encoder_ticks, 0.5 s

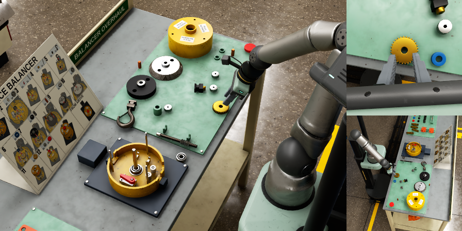R joints -53 -21 -94 139 0 25 -56, 330 -217 990, 41 9 -91, 21 -98 0, 27. Torso joints 526. Camera -28 951 2236, 29 -60 -74, -91 -42 -1
1448,1811,975,3630,2043,2335,1406,27,526

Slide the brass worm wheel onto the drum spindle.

1445,1812,974,3630,2043,2334,1408,74,526
